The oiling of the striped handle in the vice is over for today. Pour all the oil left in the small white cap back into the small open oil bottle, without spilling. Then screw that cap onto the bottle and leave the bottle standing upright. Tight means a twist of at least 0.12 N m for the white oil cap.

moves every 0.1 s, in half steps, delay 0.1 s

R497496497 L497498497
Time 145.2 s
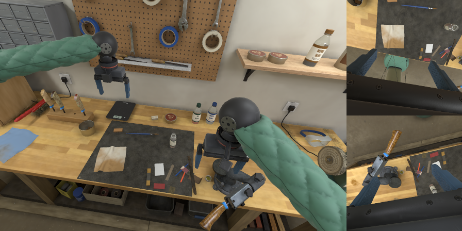C541 R539616326500600500401500512110e610606233 L440610410500600500599500488110e327576355

R497494497 L497494497
R497488497e498488507 L497488497e514498508
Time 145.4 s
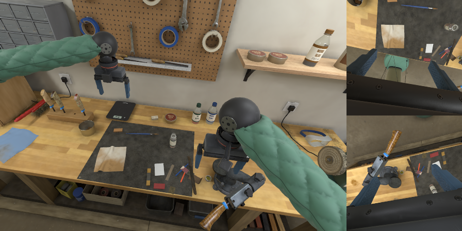C541 R539616326500600500401500512110e610606233 L440610410500600500599500488110e327576355

R497480497e498478507 L497480497e514488508
R497470497e500470506 L497470497e512478508
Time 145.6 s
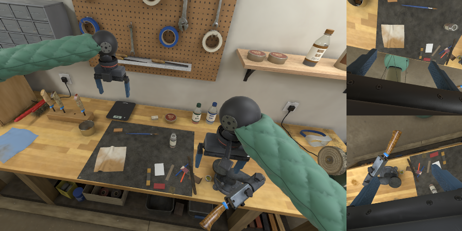C541 R539614326500600500401500512110e610606233 L440608410500600500599500488110e327576355

R497464497e500464506 L497464497e512472508
R497456497e498456507 L497456497e514466508
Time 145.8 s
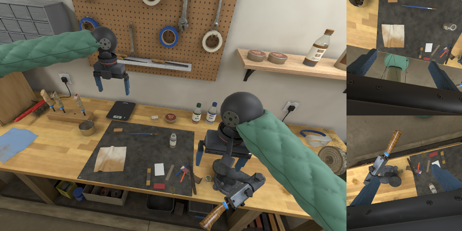C541 R539611326500600500401500512110e610603233 L440605410500600500599500488110e327573355

R497448497e497452510 L497450497e515464507
R497444499e497452510 L497446499e515464507
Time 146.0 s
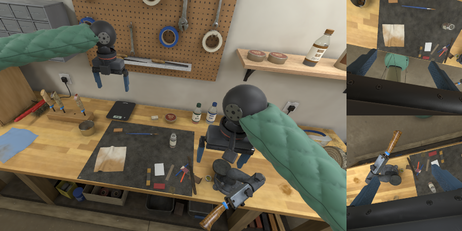C541 R539606326500600500401500512110e610598233 L439600410500600500599500488110e327568355

R497450499e499452509 L497450499e515464507
R497454497e498454507 L497454497e514464508
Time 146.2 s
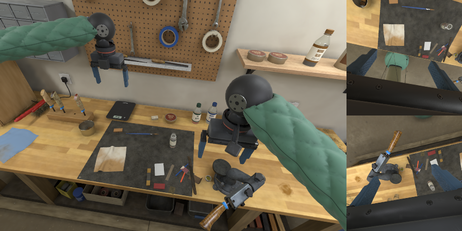C541 R539600326500600500401500512110e610593233 L439594410500600500599500488110e327563355

R497456497e498456507 L497456497e514466508
R497458497e498458507 L497458497e514466508
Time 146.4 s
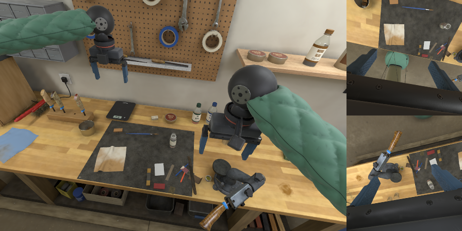C541 R539594326500600500401500512110e610586233 L439588410500600500599500488110e327556355

R497458497e498458507 L497458497e514466508
R497454497e499456509 L497456497e514466508
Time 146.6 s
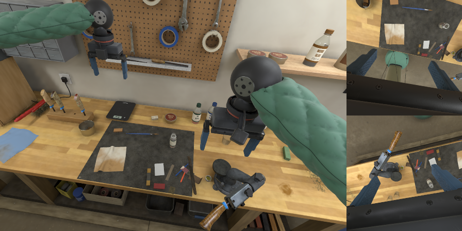C541 R539591326500600500401500512110e610584233 L439585410500600500599500488110e327554355

R495456498e499456509 L497456497e514466510
R495456498e498456507 L497456497e514466510
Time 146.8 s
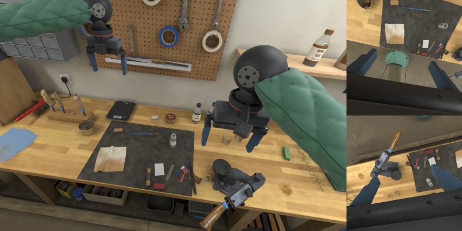C541 R539587326500600500401500512110e610580233 L439581410500600500599500488110e327550354

R497456497e498456507 L497456497e514466510
R497454497e498456507 L497456497e515464507
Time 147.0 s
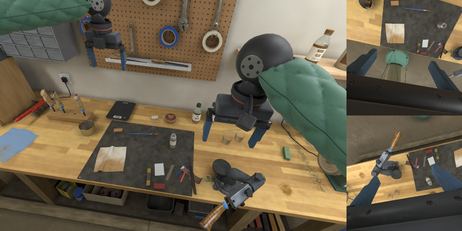C541 R539582326500600500401500512110e610575233 L439576410500600500599500488110e327545355

R497456497e498458507 L497458497e515466507
R497458497e498458507 L497458497e514468510
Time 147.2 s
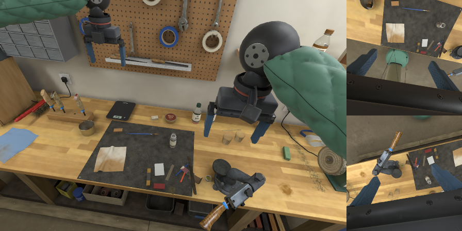C541 R539577326500600500401500512110e610570233 L439572410500600500599500488110e327540354

R497460497e500458506 L497460497e514468510
R497458499e499458509 L497458497e514466510
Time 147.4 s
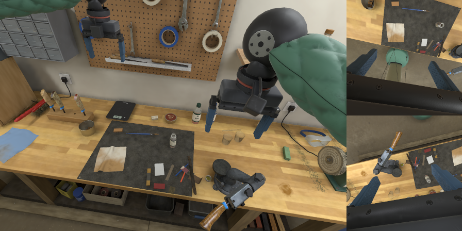C541 R539573326500600500401500512110e610566233 L440567410500600500599500488110e327536354

R497456497e499456509 L497456497e516464509
R497456497e498454507 L497456497e516464509
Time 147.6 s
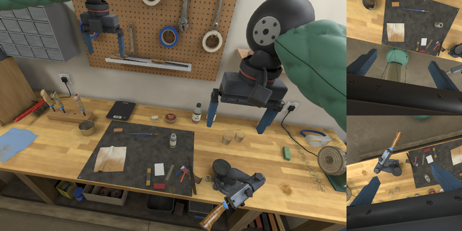C541 R539569326500600500401500512110e610562233 L440563410500600500599500488110e327532355

R497456497e498454507 L497456497e514466510
R497454497e499454509 L497454497e516464509
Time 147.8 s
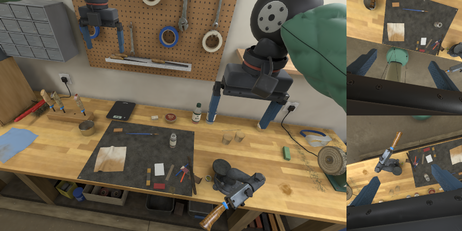C541 R539564326500600500401500512110e610557233 L440558410500600500599500488110e327527354

R495454498e499456509 L495456498e516466509
R495454498e499454509 L497456497e516466509
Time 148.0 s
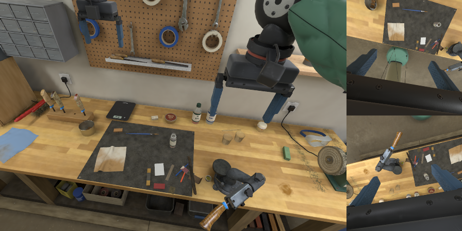C541 R539560326500600500401500512110e610553233 L440554410500600500599500488110e327522355

R497456497e498456507 L497456497e516466509
R497456497e498456507 L497456497e516466509
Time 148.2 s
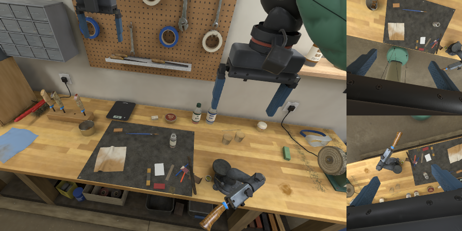C541 R539555326500600500401500512110e610548233 L440549410500600500599500488110e327518355

R497458497e498456507 L497458497e516466509
R497464497e500460506 L497464497e514468510
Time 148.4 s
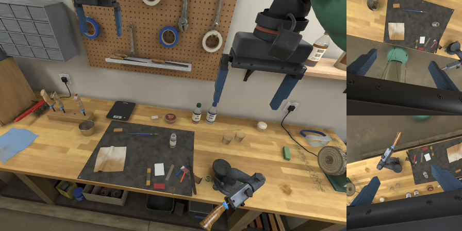C541 R539551326500600500401500512110e610543233 L440545410500600500599500488110e327513354

R497470497e500466506 L495472498e512472510
R497482497e501476508 L495482498e514486510
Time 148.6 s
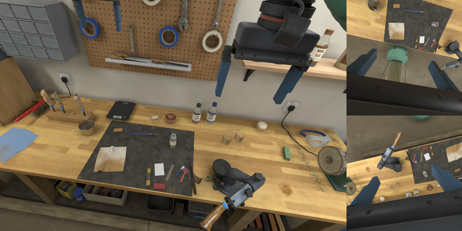C541 R539547326500600500401500512110e610539233 L440541410500600500599500488110e327509355

R495490498
hold
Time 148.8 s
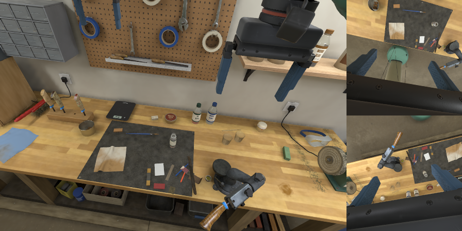C541 R539546326500600500401500512110e610537233 L439540410500600500599500488110e326506355

R497494497
L497494497
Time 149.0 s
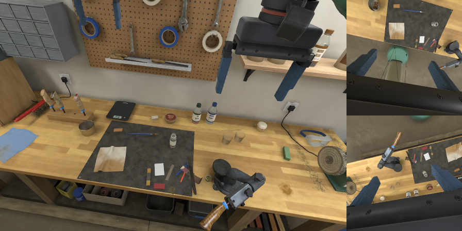C541 R539546326500600500401500512110e610537233 L440540410500600500599500488110e326506355

hold
hold
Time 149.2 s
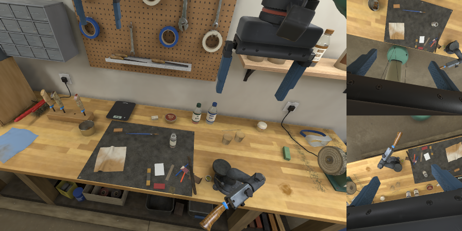C541 R539546326500600500401500512110e610537233 L440540410500600500599500488110e326506355

R496506500502502499500e501506515 L496500495
R496518506502506499497e507520519 L499508496501498497497
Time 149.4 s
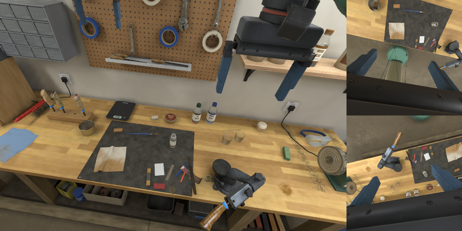C541 R539546326500600500401500512110e610537233 L440540410500600500599500488110e326506355

R499540513504512499500e511536524 L501520497
R499560522506518498500e513546523 L504530499502498495500
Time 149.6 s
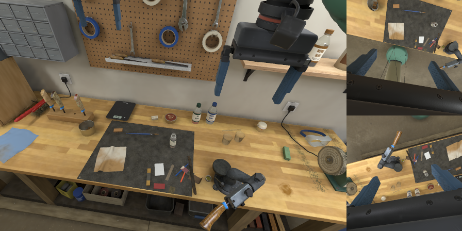C541 R539549327500600501401500515107e611539234 L440541410501600500599499489109e326507355

R500580528508522499497 L506538498504496492500
R501590532510526498500 L505542496504494492497
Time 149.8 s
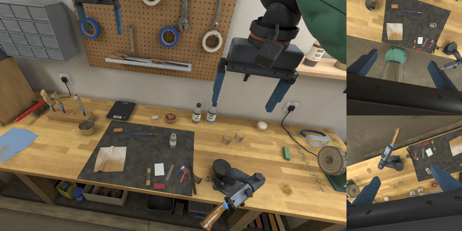C541 R540560332501600504403500525104e613547236 L441547410504600502599497490107e324509356

R500592530509528497497 L504542494502494495500
R500594530511528496500 L504544492502494493497
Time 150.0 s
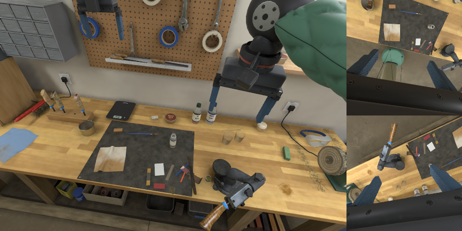C541 R540571335503600507407500536101e614551236 L442552410505600503600495492104e323512357

R503596531511528496497e503518509 L506546493504494492500e503524514
R503596531509528497500 L505544496504496492496e505522513
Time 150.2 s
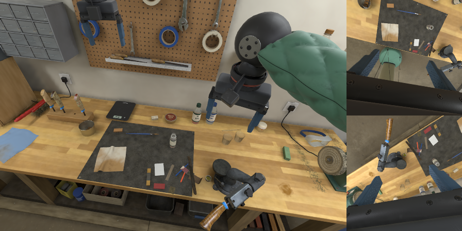C541 R541579338505599510410500543098e614553236 L443556410508600503600493494101e322513357

R503594531509526495497 L507542495502496493500e506526517
R503594531509526495500 L507546495502494493500e504528518
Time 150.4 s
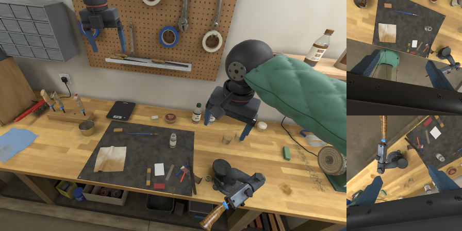C541 R541590342508599512415500552095e614555237 L444561409510599505599490496097e321515358

R505596532509528495497 L508548497502494493500
R505596530508528493500 L505546496502496493497
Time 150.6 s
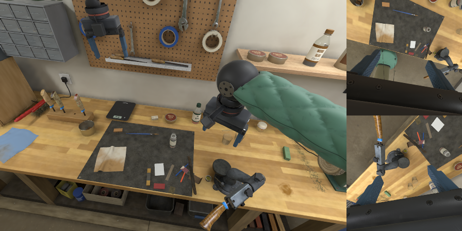C541 R542604347512598514422500563092e614556240 L445568409513599506599487499097e319518359

R507596530508528493497 L505544496504496492500
R507598530510528492500e494490547 L505546496504494492497
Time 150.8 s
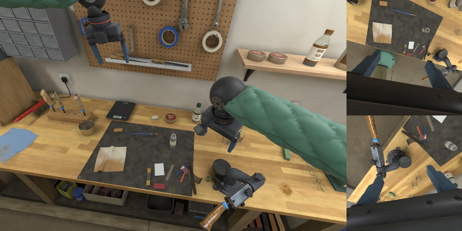C541 R543612349515598515428501569089e614556242 L446572409515599506599485499094e319520360

R506596528508528493497e489484557 L506544493502494493500
R508592527508528493500e488486566 L506542493502496493496e507526514
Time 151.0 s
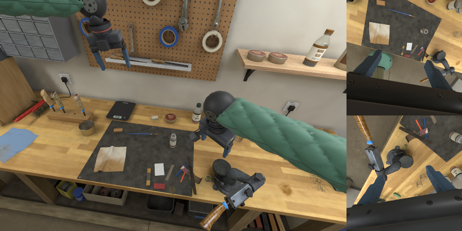C541 R544624353520597516436500577086e614556246 L447578409517598508598483502091e317522361

R510594526507528491497e487490573 L507544495502496493500e507526514
R510598526505528492500e481492582 L508546497502494493500e508528516
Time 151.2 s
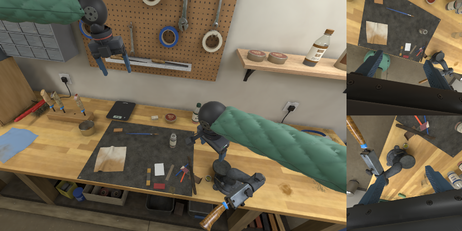C541 R546637357526595516447500585083e612555255 L448584409520598509598480504087e317525362

R509596524505526492497e479496587 L507546495501494491500e506532515
R509594524505526492500e477500587 L505544496501496491497
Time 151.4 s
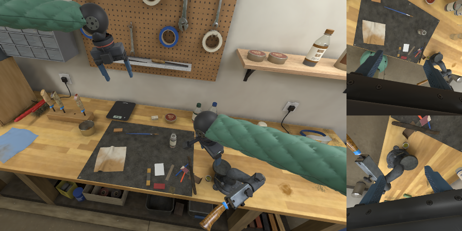C541 R547645359529595515454500589080e611554259 L449588409522597510597478505087e317526362

R511596524505528490497e475506593 L505544496502496493500
R512594521505528490500e471514594 L507542495502494493497
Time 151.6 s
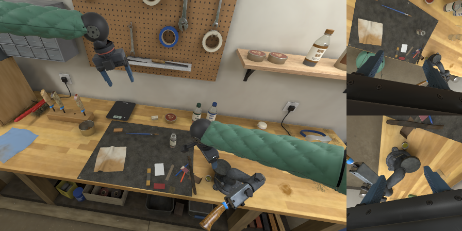C541 R548657362534593513463500593077e609555267 L450594409525596510596475507084e316529363

R511594519503526490497e467520595 L506544493502494493500
R514596516503528490500e465528594 L506546493502494493496
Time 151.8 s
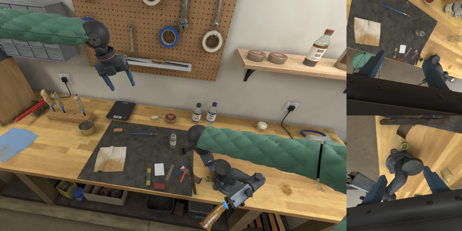C541 R550668365539592510474500596074e607556276 L451599408527596511596472509081e315531364

R516596515503528490497e463536590 L507546495502496493500
R520596514503526490500e466542581 L507544495503496490500
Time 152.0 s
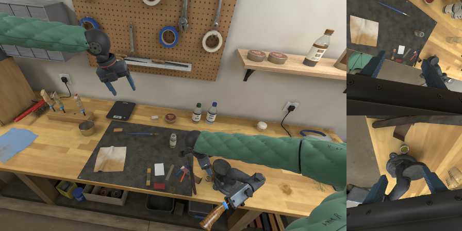C541 R552679367543590506484500599071e603559285 L452604408529595513595470511077e315534365

R519588510501524491497e474564563 L505540496501496491500
R517576506502522493500e486584537 L502534495502496493500
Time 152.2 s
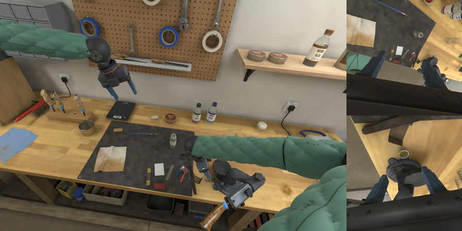C541 R554690369547588502494500600068e600563293 L453610408532594514593467512077e315537366

R515556501502516495497e491572522 L504526494
R510532498500510496500e495550515 L502516495501498497497
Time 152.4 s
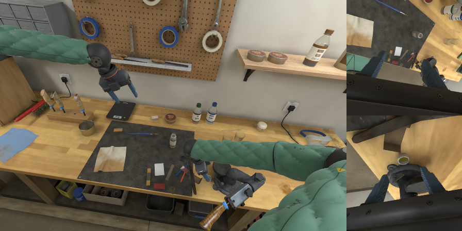C541 R556698369549587499502500600065e599571296 L454614408534593515593465513077e314539366

R504512499501506497497
hold
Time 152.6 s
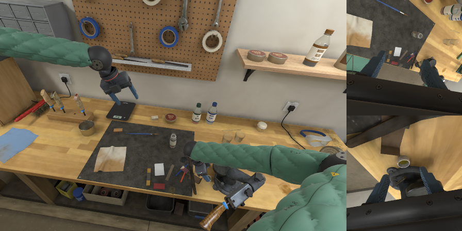C541 R557701370550587497506500600062e599576296 L454615408534593515592464514076e315540367

R497496499502500499497 L495496498
hold
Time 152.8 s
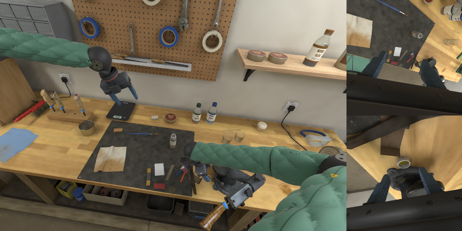C541 R557701369550587497506500600059e599577296 L454615408534593515592464513074e314540367

R497496499500498500497 L497498499
hold
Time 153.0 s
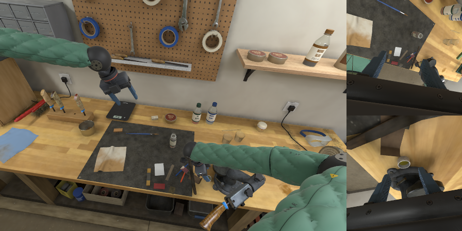C541 R557701370550586498505500600056e599578296 L454615408534593515592464513074e314540367

R499496496500500500497
R499496496
